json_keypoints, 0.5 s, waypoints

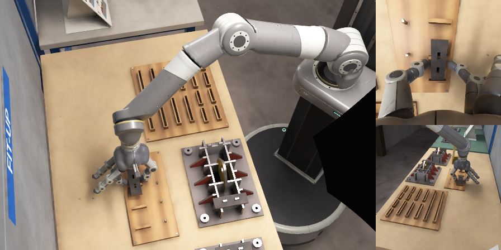R 710 -312 26, 14 13 -98, 81 -59 4, 45, tips 0 -35 176, 30 124 157, 0 33 178, -30 123 158. Base. Camera 1134 242 1477, -41 -33 -85, -66 75 3
{"arm": {"points": [693.1, -327.3, 143.7, 684.2, -292.4, 24.6, 736.8, -330.9, 27.3], "thumb": [0.0, -35.4, 175.7], "index": [30.3, 124.4, 157.1], "middle": [0.0, 33.1, 178.0], "ring": [-30.3, 123.3, 158.3]}, "base": [0.0, 0.0, 0.000]}

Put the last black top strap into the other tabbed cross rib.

{"arm": {"points": [693.2, -327.3, 142.6, 690.5, -297.0, 23.9, 730.6, -326.4, 25.9], "thumb": [0.0, -27.1, 175.1], "index": [30.3, 124.5, 157.0], "middle": [0.0, 23.9, 178.0], "ring": [-30.3, 125.0, 157.1]}, "base": [0.0, -0.1, 0.000]}
